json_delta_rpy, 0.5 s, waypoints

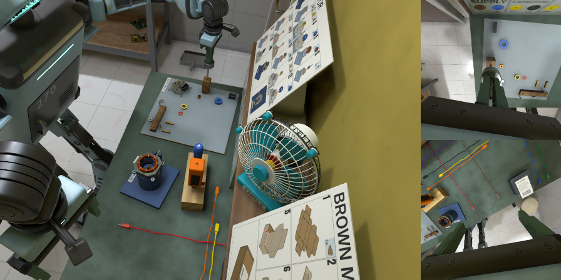R 499 -439 424, 0 -1 -100, -16 -99 0, 110. L 501 395 196, 0 0 -100, -8 -100 0, 8. Base. Camera 728 -528 943, -11 58 -81, 95 30 9

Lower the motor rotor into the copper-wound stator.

{"right": {"position": {"x": 0.0, "y": -0.2, "z": -0.3}}, "left": {"position": {"x": -4.7, "y": -53.7, "z": 32.3}, "rotation": {"roll": 0.0, "pitch": -0.1, "yaw": 0.0}, "grip": 0.00}}
